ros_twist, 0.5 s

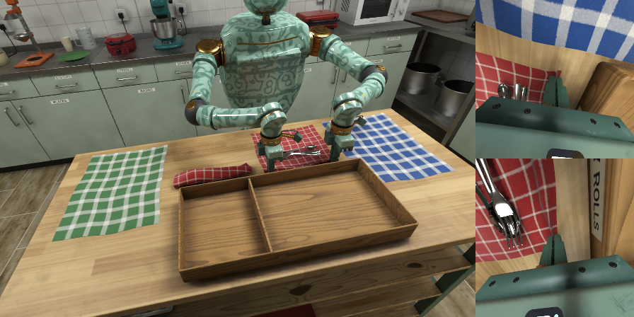R 567 -111 13, 0 1 -100, 100 -2 0, 2. L 574 123 13, 0 -1 -100, 100 -3 0, 2. Base. Camera 1196 -319 606, -77 11 -63, 20 98 -6

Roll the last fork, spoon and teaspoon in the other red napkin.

right_twist: {linear: {x: -0.008, y: -0.001, z: 0.000}, angular: {x: 0.00, y: 0.00, z: 0.00}}
right_gripper: {position: 0.005}
left_twist: {linear: {x: -0.006, y: 0.001, z: 0.000}, angular: {x: 0.00, y: -0.01, z: 0.02}}
left_gripper: {position: 0.000}
cmd_vel: {linear: {x: 0.000, y: 0.000}, angular: {z: 0.000}}
